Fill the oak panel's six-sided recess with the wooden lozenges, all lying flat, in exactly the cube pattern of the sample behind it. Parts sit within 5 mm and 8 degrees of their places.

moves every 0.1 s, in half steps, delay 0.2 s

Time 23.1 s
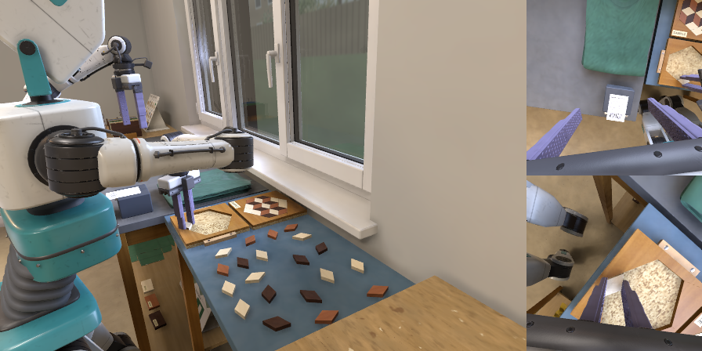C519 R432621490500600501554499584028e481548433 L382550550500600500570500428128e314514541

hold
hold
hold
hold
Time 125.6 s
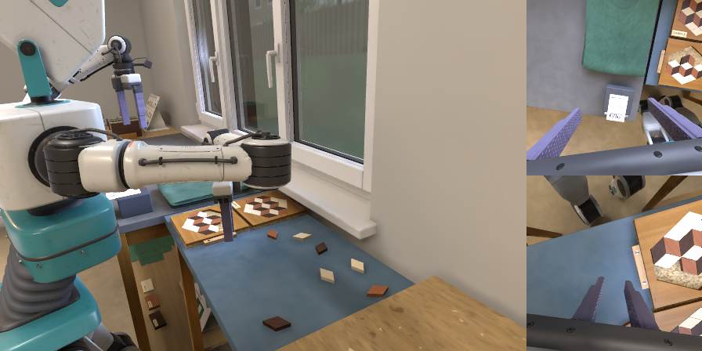C519 R470616456500600501497499600040e499542386 L382550550500600500570500428128e314514541

R541500399497528501500
R541500399498528499500
R539500399498528499500
R539500399497526501500
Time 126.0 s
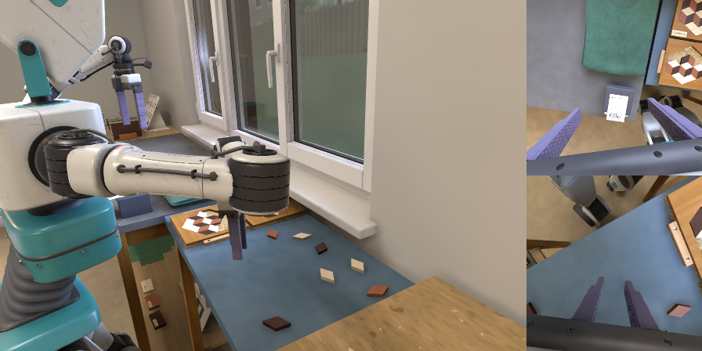C519 R480616434500600501519499598040e496541360 L382550550500600500570500428128e314514541

R541500399497526501500
R541504399500528500500
R540506400500528500500
R537512405498528499500
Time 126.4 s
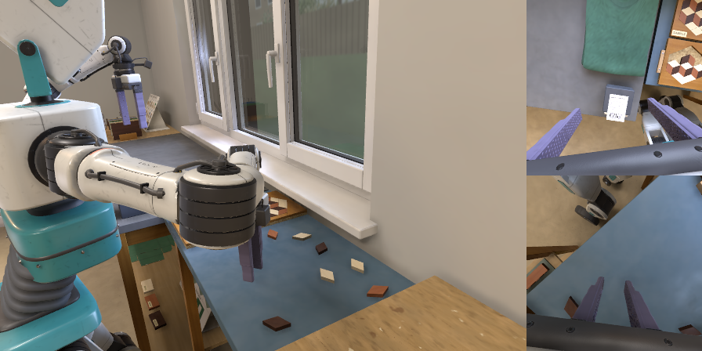C519 R488616411500600500539500592040e483539336 L382550550500600500570500428128e314514541

R534518415498526499500
R527518437498522499500
R518514459498516499500
R508508479
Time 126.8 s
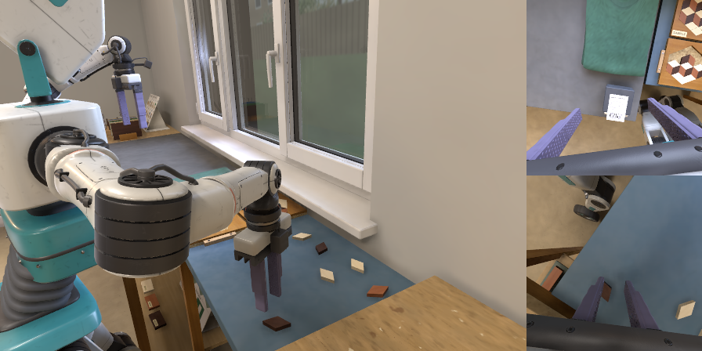C519 R497618390500600501558499582040e468535322 L382550550500600500570500428128e314514541

R503502492
hold
hold
R501512503
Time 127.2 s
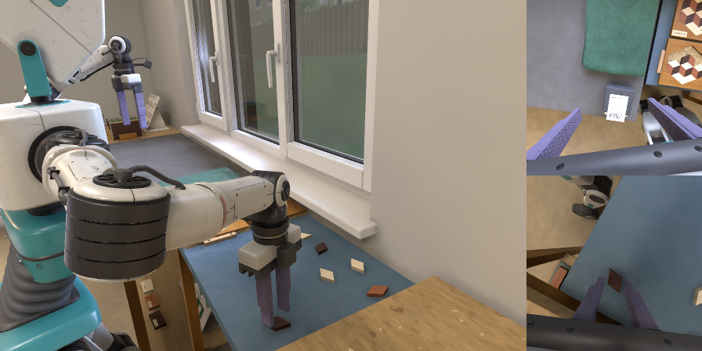C519 R499620384500600500563500578040e465534319 L382550550500600500570500428128e314514541

R500522504
R499522502
R499516502
hold
